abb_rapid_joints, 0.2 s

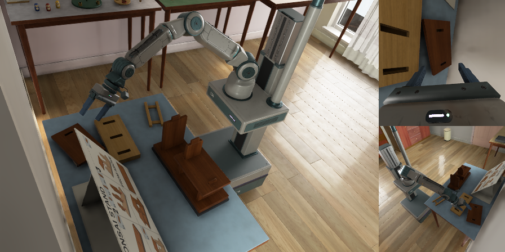R joints 20 51 37 71 -29 21 -92, 843 50 102, 69 23 -69, 65 22 72, 83. Torso joints 399. Base. Camera 1017 955 939, -42 -59 -69, -87 47 14
MoveAbsJ [19.9,51.5,36.7,71.0,-28.9,20.6,-91.9], vmax, fine, tool0;
g_MoveTo 83.2;
Set_torso [399.4];
Set_base [0.0,0.0,0.0];

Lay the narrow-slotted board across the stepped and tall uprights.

MoveAbsJ [19.8,52.0,36.4,71.1,-29.1,20.0,-91.8], vmax, fine, tool0;
g_MoveTo 43.2;
